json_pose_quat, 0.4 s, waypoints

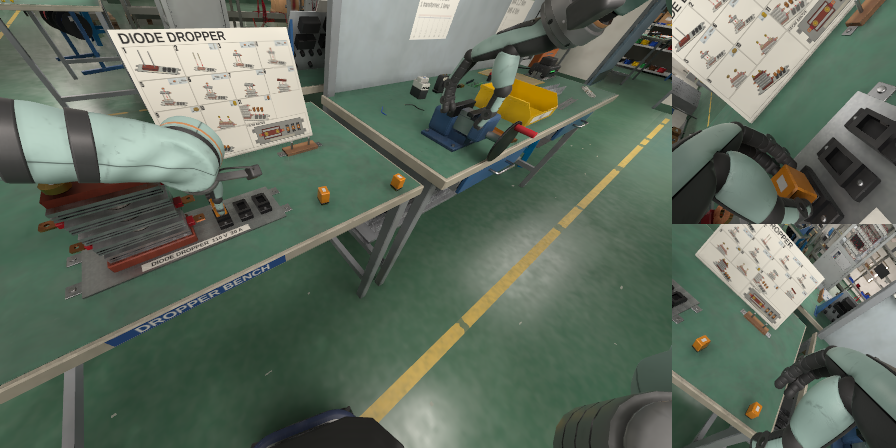R 503 -322 273, -1 0 -100, 98 19 -1, 45, tips 12 10 104, 20 68 105, 5 68 105. L 620 81 49, 0 0 -100, -95 -30 0, 27, tips 12 -19 105, 20 -59 105, 4 -59 106. Base. Camera 233 -29 400, 60 -25 -76, -29 -95 9
{"right": {"position": [0.503, -0.322, 0.273], "rotation": [0.001, -0.637, -0.771, 0.004], "gripper": 0.045, "thumb": [0.012, 0.010, 0.104], "index": [0.020, 0.068, 0.105], "middle": [0.005, 0.068, 0.105]}, "left": {"position": [0.620, 0.081, 0.049], "rotation": [0.001, 0.805, -0.593, 0.001], "gripper": 0.027, "thumb": [0.012, -0.019, 0.105], "index": [0.020, -0.059, 0.105], "middle": [0.004, -0.059, 0.106]}, "base": [0.000, 0.000, 0.000]}

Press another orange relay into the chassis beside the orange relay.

{"right": {"position": [0.549, -0.260, 0.210], "rotation": [0.000, -0.647, -0.763, -0.001]}, "left": {"position": [0.618, 0.084, 0.093], "rotation": [0.001, 0.803, -0.597, 0.001], "gripper": 0.043, "thumb": [0.013, -0.011, 0.104], "index": [0.020, -0.067, 0.105], "middle": [0.005, -0.067, 0.105]}}
